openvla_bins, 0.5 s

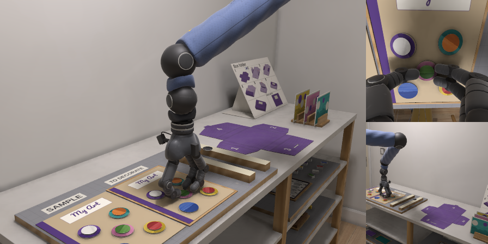R 1 194 1001, 2 96 30, 66 -23 72, 30, tips 0 -27 159, 15 25 161, -15 25 161. Base. Camera 495, 0 -96 -28

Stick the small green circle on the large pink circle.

141 121 141 144 132 115 50 128 128 128 128 128 128 128 128 128 128 128 128
